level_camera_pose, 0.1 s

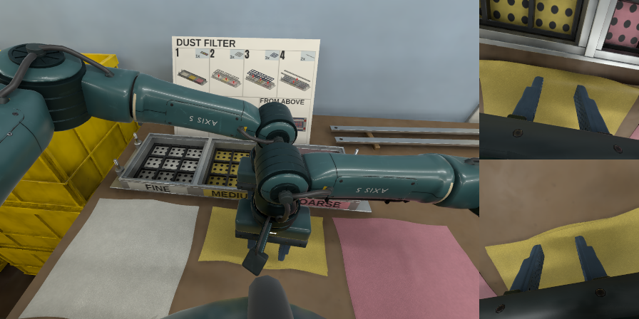R 51 421 202, 0 100 0, -99 0 16, 43. L 53 420 299, -1 100 -1, 98 0 -17, 42. Base. Head 6 43. Camera 463, 0 68 73, 100 0 0
R513605300500600500401500516043 L513605325499600499598500483042 B500500500 E500500

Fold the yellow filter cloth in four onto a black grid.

R511608301499600499401499515043 L515608324500600499599500484042
